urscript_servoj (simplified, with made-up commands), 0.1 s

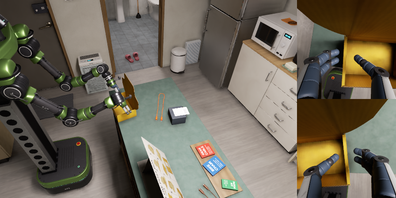R joints 3 29 86 44 -102 84, 688 -171 944, 34 6 -94, 18 -98 0, 36, tips 0 -27 146, 12 26 147, -12 26 147. L joints -13 21 98 30 -86 112, 646 55 944, 34 6 -94, 16 -99 0, 36, tips 0 27 146, 12 -26 147, -12 -26 147. Torso joints 613. Base. Camera 598 -1238 2064, 17 70 -69, 97 -25 -2
right: servoj([0.0607, 0.5072, 1.4999, 0.7759, -1.7795, 1.4574])
right: rq_move(182)
right: set_thumb([0.000, -0.027, 0.146])
right: set_index([0.012, 0.026, 0.147])
right: set_middle([-0.012, 0.026, 0.147])
left: servoj([-0.2244, 0.3734, 1.7154, 0.5187, -1.5024, 1.9539])
left: rq_move(182)
left: set_thumb([0.000, 0.027, 0.146])
left: set_index([0.012, -0.026, 0.147])
left: set_middle([-0.012, -0.026, 0.147])
set_torso([0.613])
set_base([0.000, 0.000, 0.0000])

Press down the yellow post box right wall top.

right: servoj([0.0597, 0.5037, 1.5054, 0.7762, -1.7808, 1.4602])
right: set_thumb([0.000, -0.027, 0.145])
left: rq_move(183)
left: set_index([0.012, -0.026, 0.146])
set_base([0.000, 0.000, 0.0002])
